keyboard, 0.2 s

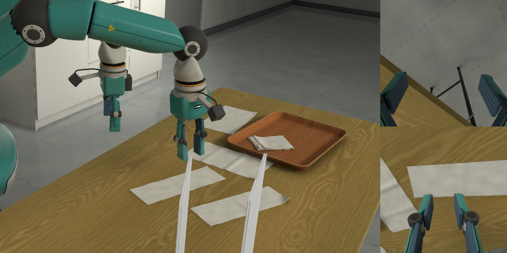R 37 477 1017, 9 100 4, -81 10 -59, 31. L -162 524 1247, 0 100 0, -28 0 96, 96. Camera 1280, 3 38 92, 100 -7 0

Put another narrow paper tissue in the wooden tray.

R> a14 r1 s19 k2 q2 j3
